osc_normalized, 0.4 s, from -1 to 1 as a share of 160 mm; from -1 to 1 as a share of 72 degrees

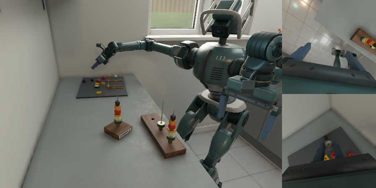R 507 -657 128, 50 -51 -70, -72 -70 0, 26. L 512 381 232, 0 0 -100, 0 -100 0, 110. Base. Camera 989 547 508, -55 -72 -42, -80 59 3

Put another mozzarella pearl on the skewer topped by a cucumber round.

[-0.065, 0.729, 0.095, 0.002, -0.005, 0.209, 0.56, 0.000, 0.000, 0.000, 0.000, 0.000, 0.000, -1.00, 0.000, 0.000, 0.000]
